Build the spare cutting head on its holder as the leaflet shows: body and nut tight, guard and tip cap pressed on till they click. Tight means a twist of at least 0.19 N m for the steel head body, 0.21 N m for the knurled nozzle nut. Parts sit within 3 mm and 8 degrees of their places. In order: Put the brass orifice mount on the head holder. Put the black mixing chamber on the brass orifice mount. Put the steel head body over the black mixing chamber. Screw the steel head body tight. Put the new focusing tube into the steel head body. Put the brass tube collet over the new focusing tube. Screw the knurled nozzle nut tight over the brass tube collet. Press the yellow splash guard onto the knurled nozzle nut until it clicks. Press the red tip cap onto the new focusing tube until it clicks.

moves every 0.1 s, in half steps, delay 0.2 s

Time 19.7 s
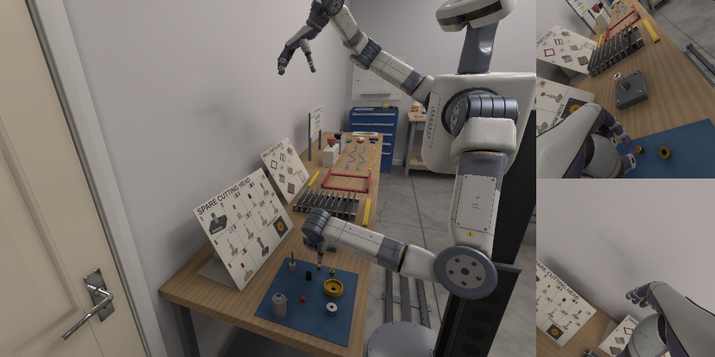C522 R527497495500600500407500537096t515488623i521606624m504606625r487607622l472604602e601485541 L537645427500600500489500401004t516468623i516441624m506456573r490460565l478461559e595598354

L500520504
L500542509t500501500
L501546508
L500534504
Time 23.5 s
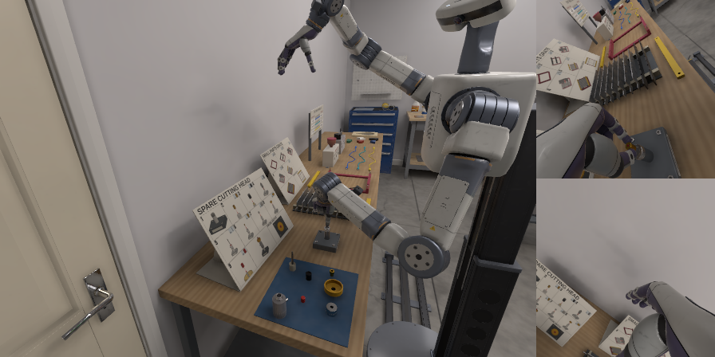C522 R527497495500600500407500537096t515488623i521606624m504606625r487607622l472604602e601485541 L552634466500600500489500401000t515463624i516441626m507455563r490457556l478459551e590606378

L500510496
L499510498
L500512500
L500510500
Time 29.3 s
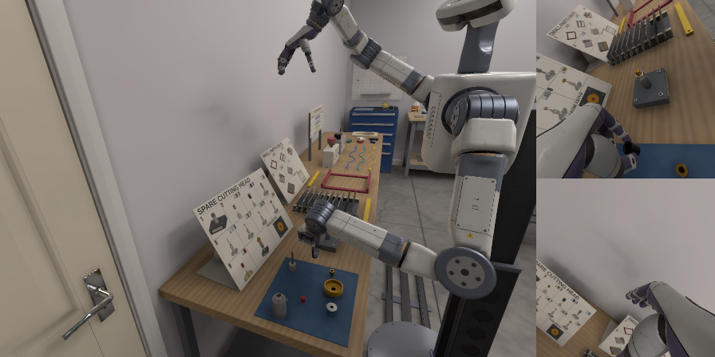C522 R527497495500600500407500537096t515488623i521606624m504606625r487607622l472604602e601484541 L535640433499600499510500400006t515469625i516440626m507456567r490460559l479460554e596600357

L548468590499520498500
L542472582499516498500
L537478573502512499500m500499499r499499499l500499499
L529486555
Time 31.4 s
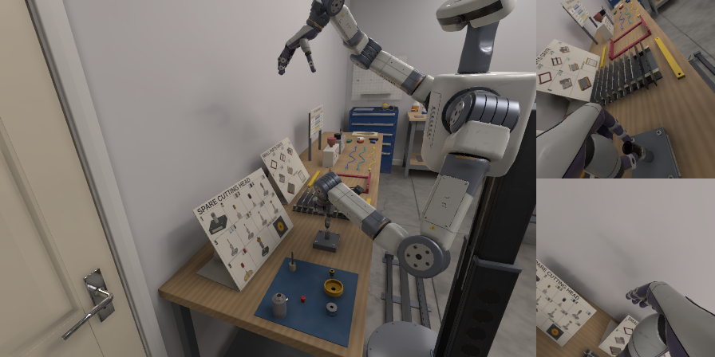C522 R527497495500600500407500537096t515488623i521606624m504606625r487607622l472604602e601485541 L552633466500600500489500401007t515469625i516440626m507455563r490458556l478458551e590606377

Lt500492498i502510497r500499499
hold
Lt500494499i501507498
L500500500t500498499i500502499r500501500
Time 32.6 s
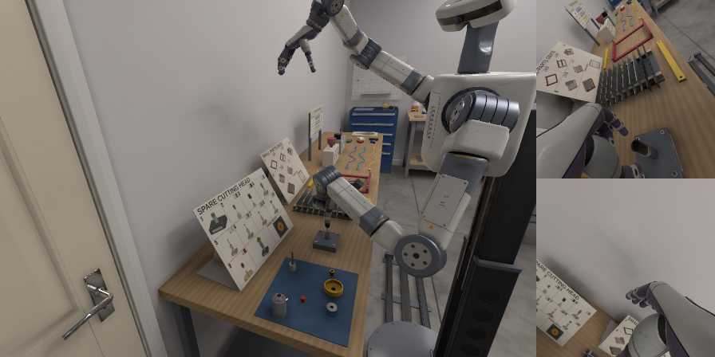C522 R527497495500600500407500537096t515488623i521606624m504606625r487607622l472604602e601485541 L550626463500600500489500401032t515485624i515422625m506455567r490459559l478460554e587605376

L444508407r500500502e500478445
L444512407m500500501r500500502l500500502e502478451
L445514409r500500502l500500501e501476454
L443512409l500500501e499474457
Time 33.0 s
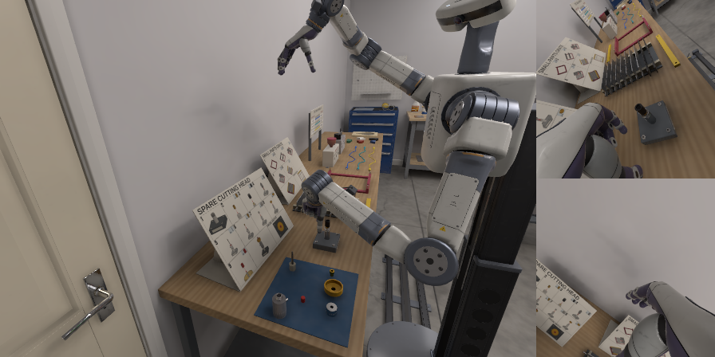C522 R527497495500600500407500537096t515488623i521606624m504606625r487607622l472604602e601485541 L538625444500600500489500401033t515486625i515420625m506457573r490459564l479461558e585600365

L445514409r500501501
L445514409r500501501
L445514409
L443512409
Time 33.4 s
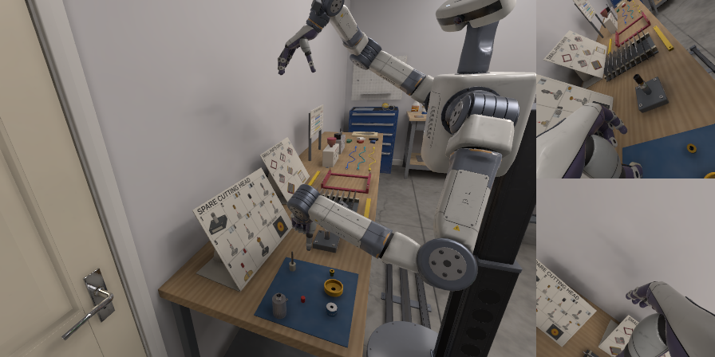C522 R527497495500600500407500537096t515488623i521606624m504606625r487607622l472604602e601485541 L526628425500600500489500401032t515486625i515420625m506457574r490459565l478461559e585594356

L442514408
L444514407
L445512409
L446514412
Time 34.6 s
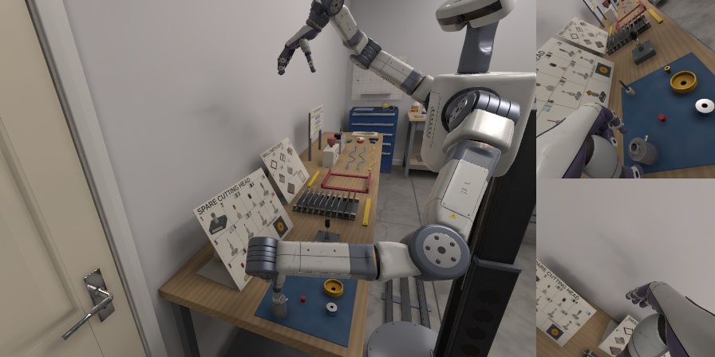C522 R527497495500600500407500537096t515488623i521606624m504606625r487607622l472604602e601485541 L501636384500600500489500401032t515486625i515420625m506457574r490460566l479461560e575583351

L500542509
L500546509
L500534504
L501520502
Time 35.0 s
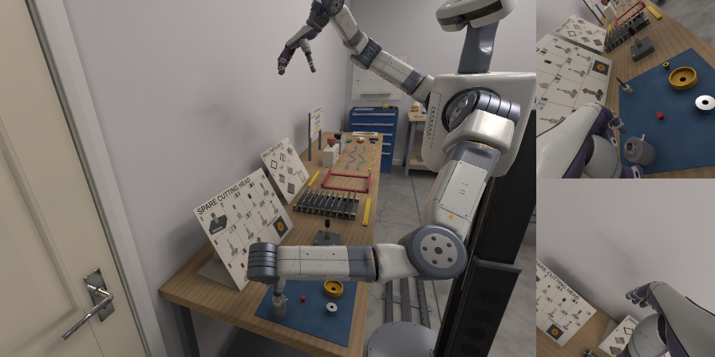C522 R527497495500600500407500537096t515488623i521606624m504606625r487607622l472604602e601485541 L501641385500600500489500401032t515486625i515420625m506457574r490460566l479461560e574584352

L500506500
hold
hold
Lt500495500i500505501
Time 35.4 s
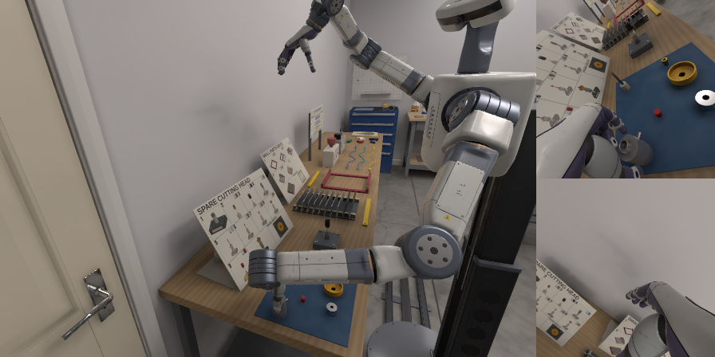C522 R527497495500600500407500537096t515488623i521606624m504606625r487607622l472604602e601485541 L501645385500600500489500401032t515486625i515420625m506457574r490460566l479461560e574585354

hold
Lt500495500i500505500
Lt500495500i500506500
Lt500495500i500507500
Lt500495500
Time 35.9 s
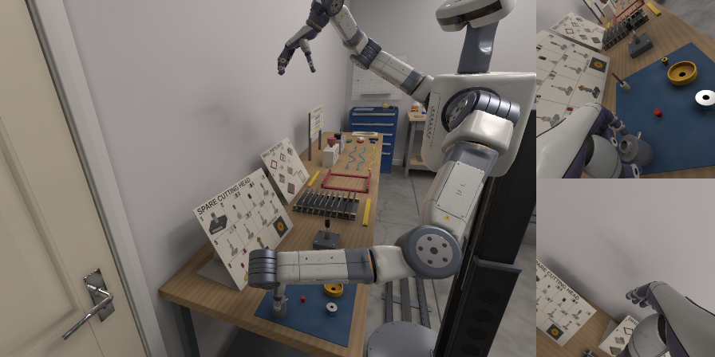C522 R527497495500600500407500537096t515488623i521606624m504606625r487607622l472604602e601485541 L501645385500600500489500401026t515481625i515425626m506457574r490460566l479461560e574585354

Lt500499500i500507500
Lt500495499i500506499
Lt501489497i501511497m500500498r500500497l500500498
Lt501484496i502515495m500500497l501500497
L500496500m500500497r500500497
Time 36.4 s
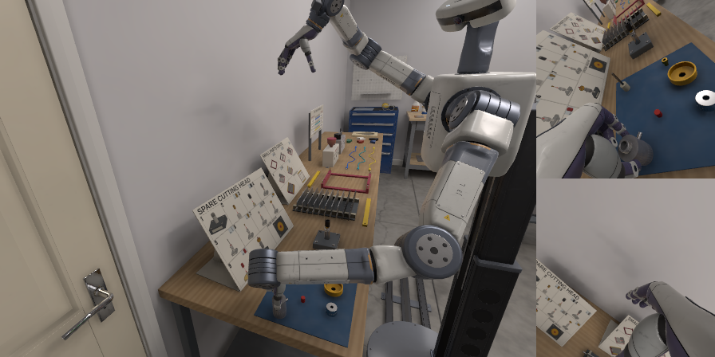C522 R527497495500600500407500537096t515488623i521606624m504606625r487607622l472604602e601485541 L501645386500600500489500401020t515478625i515430626m506457574r490460566l479461559e574585354

L504478505t501484497i502516496m500500497r500500497l501499497
L508460514m500500497r500500497
L523450538500494500500m500500497r500500497l500500498
L541450563500488500500t501484496m500500497r500500497l500500498
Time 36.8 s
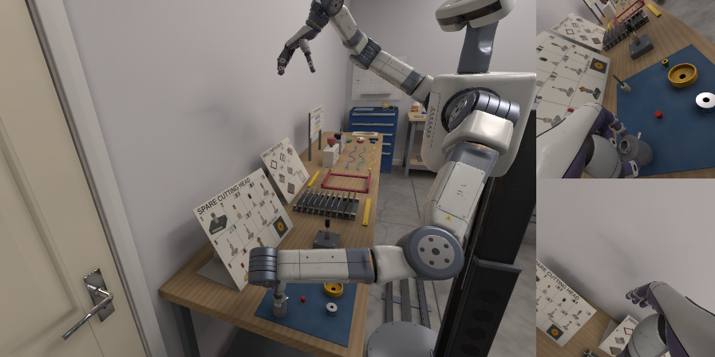C522 R526497495500600500407500537096t515488623i521606624m504606625r487607622l472604602e601485541 L502643386500600500489500401019t515477624i515431625m506457570r490460562l479460556e575585353

L554456583500484500500
L557464591500482500500m500500497r500499498l500499498
L556472593502480499500
L556472593502478499500e538530512
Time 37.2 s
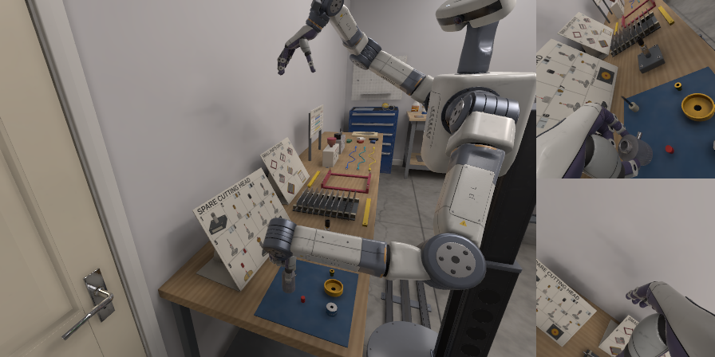C522 R527497495500600500407500537096t515488623i521606624m504606625r487607622l472604602e601485541 L511633400500600499498499400018t515477625i515431626m506457566r490460559l479460553e581587349

L557474591502476499500m500499498r500499499l500499498
L559472594501476502500
L559472594500476500500
L559472594502476499500m500499499r499499499
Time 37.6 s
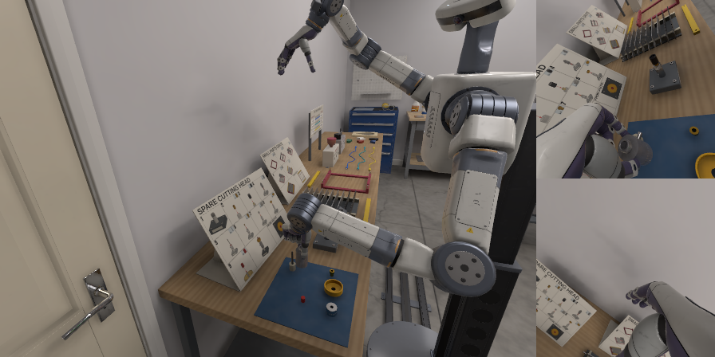C522 R526497495500600500407500537096t515488623i521606624m504606625r487607622l472604602e601484541 L523628419500600500514500401019t515477625i515431626m506456564r490459557l478459551e589593351

L558472592502476499500e516536547
L558472592502478499500e514538557
L558472592500478500500e509536566
L557474591500480500500e507534571
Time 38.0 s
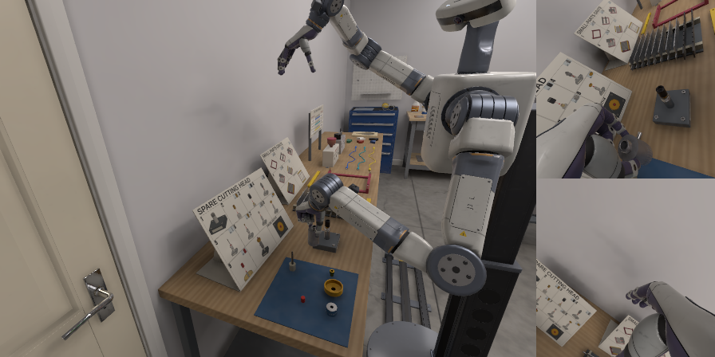C522 R526497495500600500407500537096t515488623i521606624m504606625r487607622l472604602e601484541 L535623439500600500531500405019t515477624i515431626m506455562r490458556l478458551e593600358

L553474586500482500500
L547478578500486500500
L537486560500492500500
L527494543
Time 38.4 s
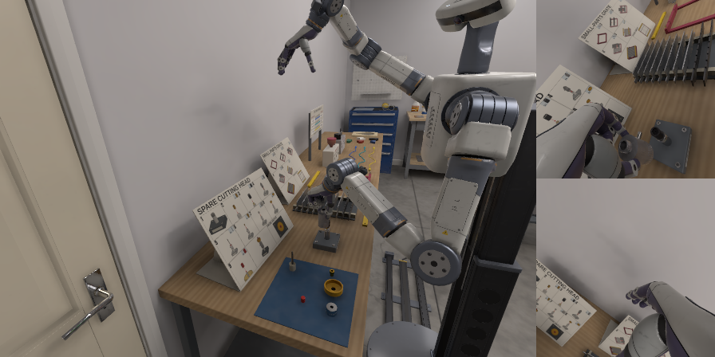C522 R527497495500600500407500537096t515488623i521606624m504606625r487607622l472604602e601485541 L546618458500600500544500410019t515477624i515431626m506455562r490458556l478458551e595607373

L513498520502498499500
L504498505
L502498499500500500500
hold
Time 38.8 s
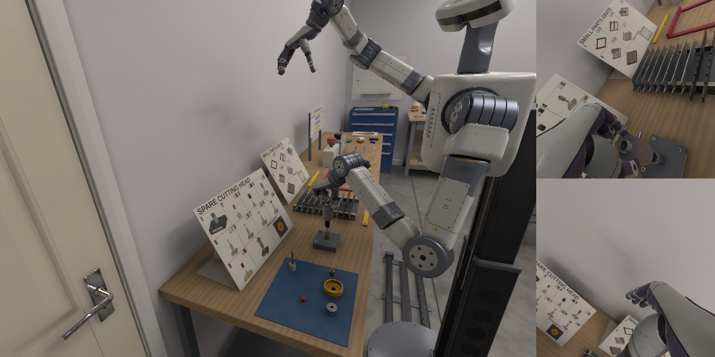C522 R527497495500600500407500537096t515488623i521606624m504606625r487607622l472604602e601485541 L551617466500600500547500412019t515477624i515431626m506455562r490458556l478458551e596609381

hold
hold
L500502500
L500506500
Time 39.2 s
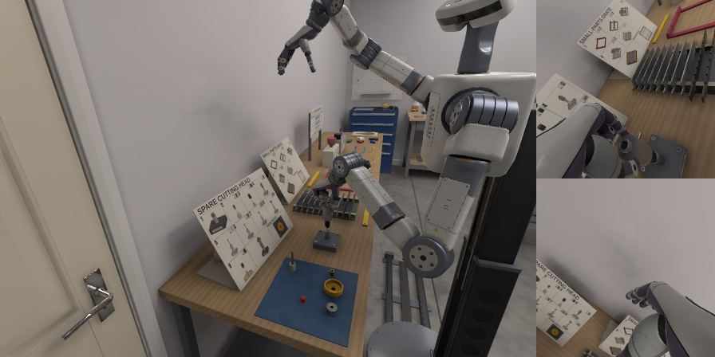C522 R527497495500600500407500537096t515488623i521606624m504606625r487607622l472604602e601485541 L551617466500600500547500412019t515477624i515431626m506455562r490458556l478458551e596609381

L499510498
L500510500
L502510499
L502510499
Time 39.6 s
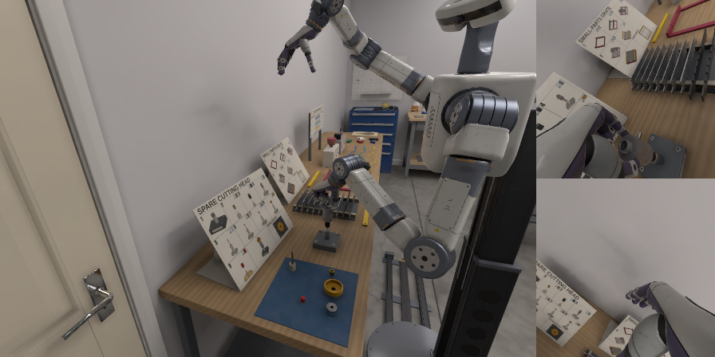C522 R527497495500600500407500537096t515488623i521606624m504606625r487607622l472604602e601485541 L551619465500600500547500412019t515477624i515431626m506455562r490458556l478458551e596609381

L500510500
L500510500
L500510500
L500510500
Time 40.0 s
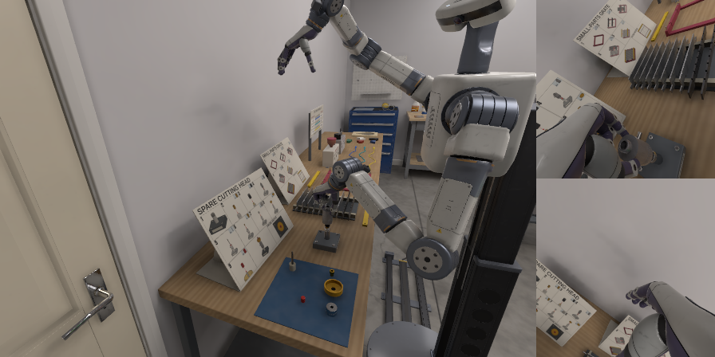C522 R527497495500600500407500537096t515488623i521606624m504606625r487607622l472604602e601485541 L551621466500600500547500412019t515477624i515431626m506455562r490458556l478458551e597609380

L500508500
L502508499
L502510499
L500510500
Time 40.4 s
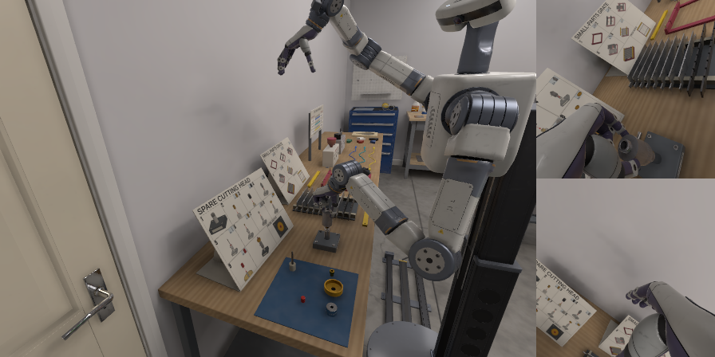C522 R527497495500600500407500537096t515488623i521606624m504606625r487607622l472604602e601485541 L551624466500600500547500412019t515477624i515431626m506455562r490458556l478458551e599610379

L500510500
L500510500
L502510499
L500508500
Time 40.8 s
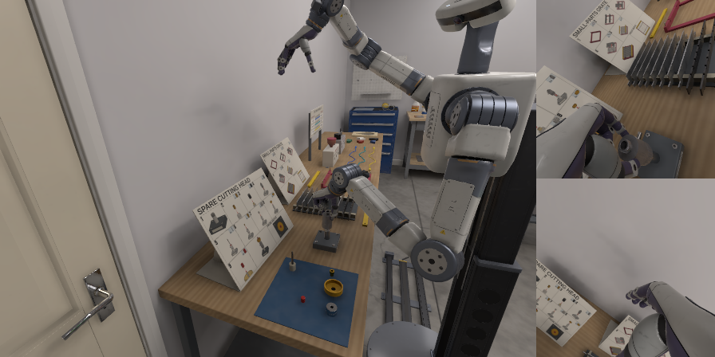C522 R527497495500600500407500537096t515488623i521606624m504606625r487607622l472604602e601485541 L551626465500600500547500412019t515477624i515431626m506455562r490458556l478458551e600610379

L500508500
L500504500
L500496500
hold
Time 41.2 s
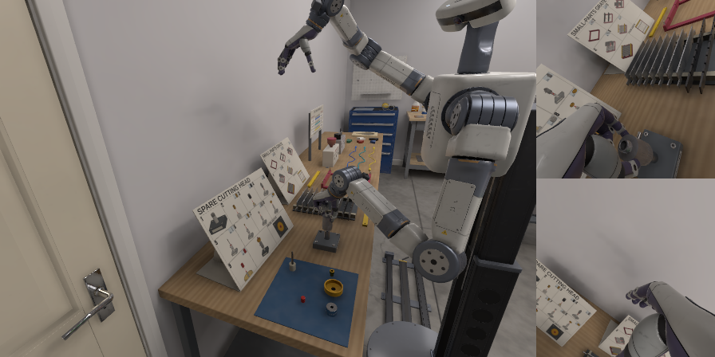C522 R527497495500600500407500537096t515488623i521606624m504606625r487607622l472604602e601485541 L551628466500600500547500412019t515477624i515431626m506455562r490458556l478458551e600610378

L500498500
hold
hold
hold
L500500500500538500500
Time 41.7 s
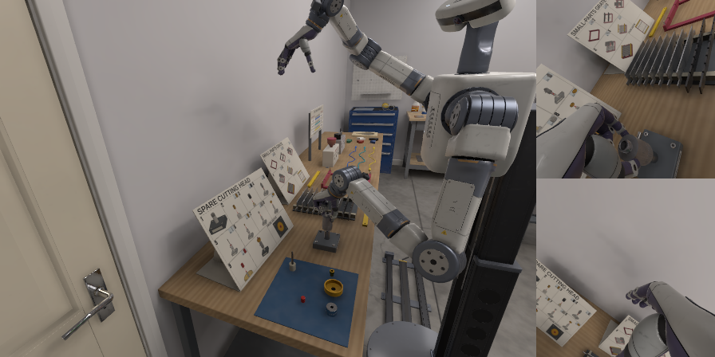C522 R527497495500600500407500537096t515488623i521606624m504606625r487607622l472604602e601485541 L551628466500600500547500412019t515477624i515431626m506455562r490458556l478458551e600610378

L500500500500578500500
L500500500500594500500e412462479
L500500500500596500500
L501500502499596498500
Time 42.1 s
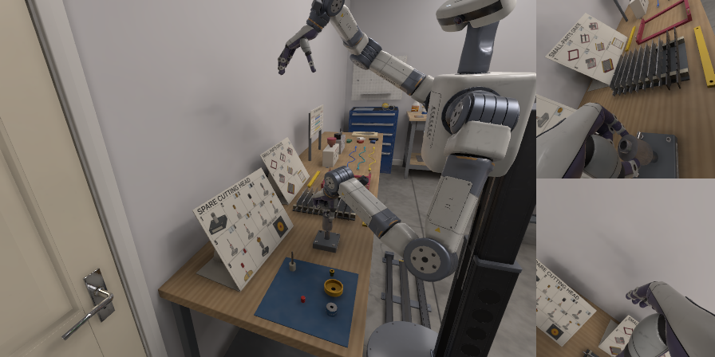C522 R527497495500600500407500537096t515488623i521606624m504606625r487607622l472604602e601485541 L551628466499600500513500401019t515477624i515431626m506455562r490458556l478458551e592606375

L501500502499596498500e429468533
L503500501501596497500
L503500501501590497500
L500500500499558498500
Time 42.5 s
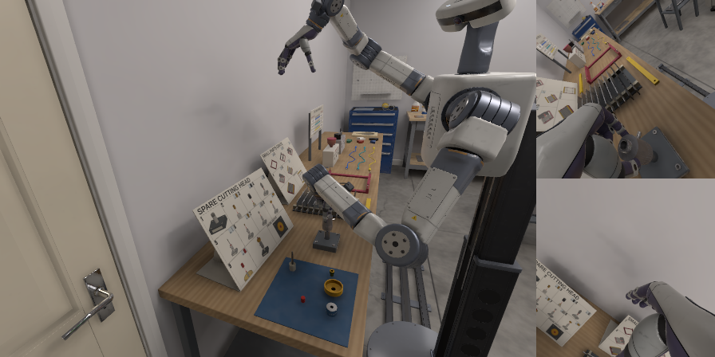C522 R527497495500600500407500537096t515488623i521606624m504606625r487607622l472604602e601485541 L551628466499600500447499415019t516477624i515431626m506455562r490458556l478458551e576599377

L500500500500522500500
L502500499500504500500
hold
L500502500500492500500t500488497i502512497r500499500
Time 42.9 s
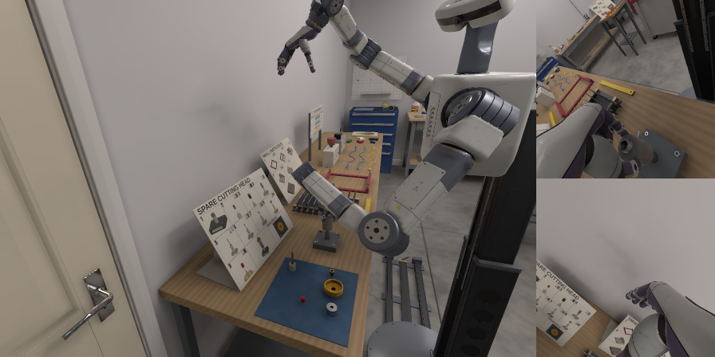C522 R526497495500600500407500537096t515488623i521606624m504606625r487607622l472604602e601485541 L551628466500600500421500439019t516477624i515431626m506455562r490458556l478458551e568595384

L500500500500456500500t500496499i500504499
L500500500500416500500t501501500i500499500r500501500
L500500500500394500500t501503500i500497500r500501500e573534448
L499500498500390500500t501504500i500495500
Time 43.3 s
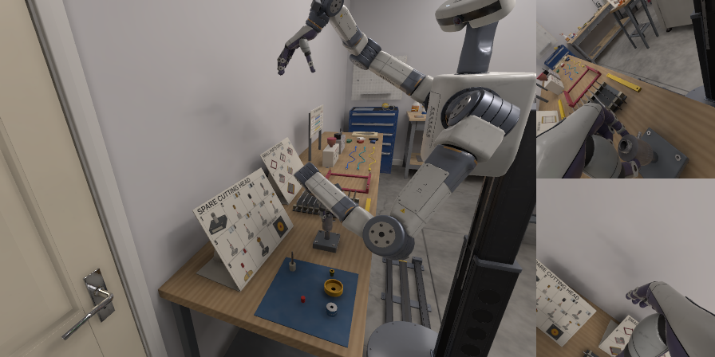C522 R526497495500600500407500537096t515488623i521606624m504606625r487607622l472604602e601485541 L551628466500600500436500423021t515478624i515430626m506455562r490457556l478458551e570596382

L499500498500390500500t501516500i500483500m500501505r500500503l500501504e586538477
L503498503501398502500t500522500i500477500m500502507r500501504l500501503
L523498523501436502500t499517500i500482500m500501508r500501507l501502506
L539498544i500492499m500500506l500500503
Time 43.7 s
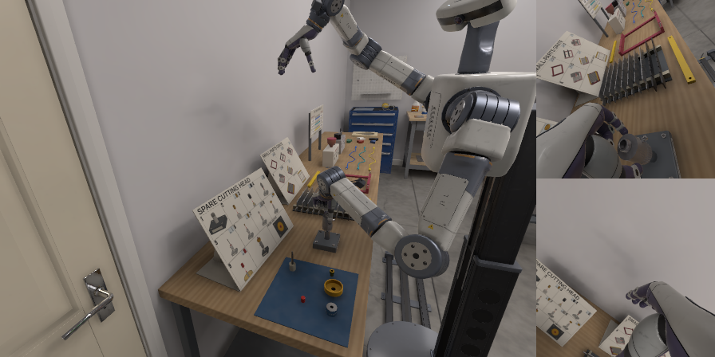C522 R527497495500600500407500537096t515488623i521606624m504606625r487607622l472604602e601485541 L551628465501600500509500400036t516488625i515418626m506456565r490458558l478459552e586603374

L533500560498496501500m500500505r500500504l500500503
L511502565r500500502l500500502
L486510558500500500500r500500502
L474516544
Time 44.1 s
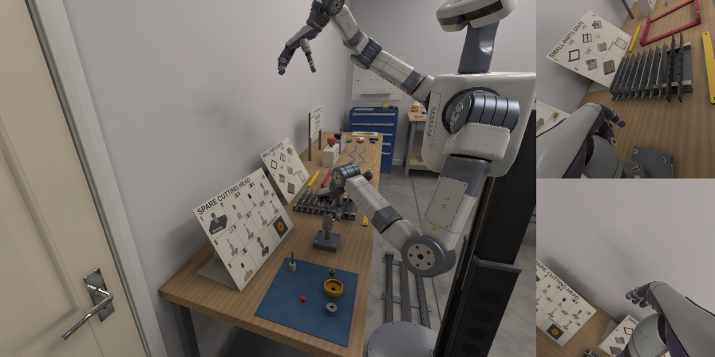C522 R527497495500600500407500537096t515488623i521606624m504606625r487607622l472604602e601485541 L558628475500600500529500404055t515501624i515406625m506457573r490459564l478460557e595609380

L487518506l501500501
L508514468
L507508447
L491504445l500501501e513496455
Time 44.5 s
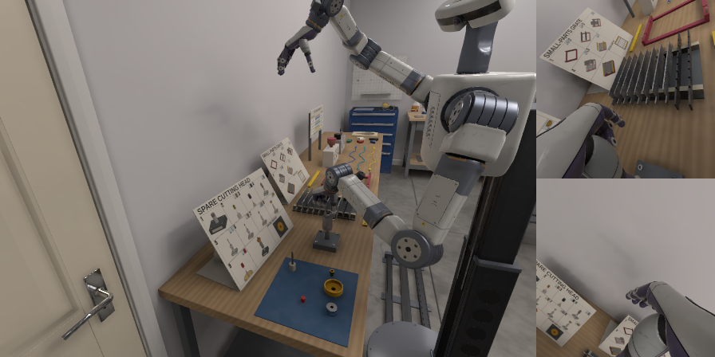C522 R526497496500600500407500537096t515488623i521606624m504606625r487607622l472604602e601485541 L554631481500600500529500404055t515500625i515405625m506457574r490459566l479460559e592609388

L472502456
L457502471t499503499
L448502492
L447502508t497503499
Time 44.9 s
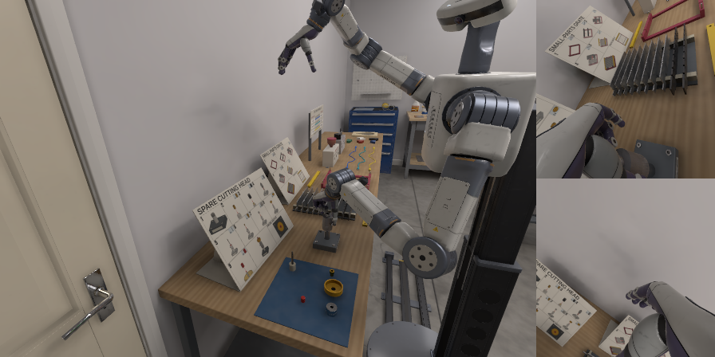C522 R527497495500600500407500537096t515488623i521606624m504606625r487607622l472604602e601485541 L552632471500600500529500404053t517499625i515405625m506457574r490459566l478461559e594608379

L458500529
L471500543
L490500552t497498500
L508500553
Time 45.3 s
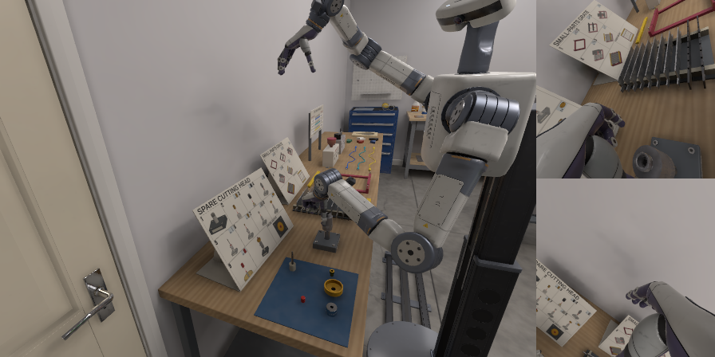C522 R527497495500600500407500537096t515488623i521606624m504606625r487607622l472604602e601485541 L542632474500600500529500404058t516503624i515405625m506457574r490459566l478461560e588607382

L530500544t499497501
L546500530t502497501
L554502509
L554502489t505499501
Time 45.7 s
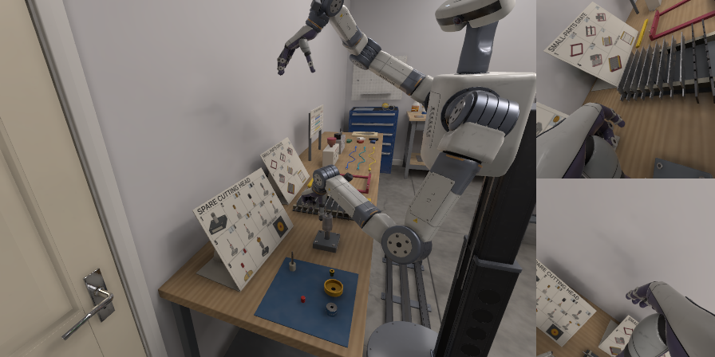C522 R526497495500600500407500537096t515488623i521606624m504606625r487607622l472604602e601485541 L545632483500600500528500404056t510501624i515405625m506457574r490459566l478461560e587607390

L545502469t506500500
L531502456t505502500
L510502448t504503500
L490502448
